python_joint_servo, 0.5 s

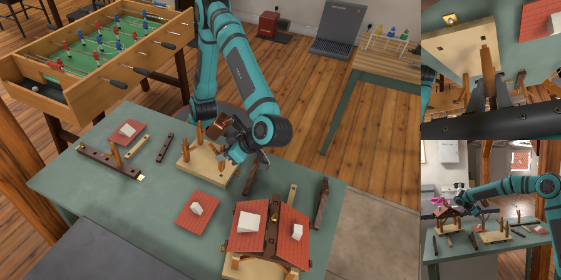R joints -63 11 96 -28 102 136, 429 485 128, 21 -61 -76, 95 32 0, 17. Camera 879 903 825, -49 -50 -71, -72 69 0
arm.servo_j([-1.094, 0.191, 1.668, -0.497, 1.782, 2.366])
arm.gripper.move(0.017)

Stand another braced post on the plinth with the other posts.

arm.servo_j([-1.092, 0.198, 1.685, -0.484, 1.762, 2.382])
arm.gripper.move(0.000)
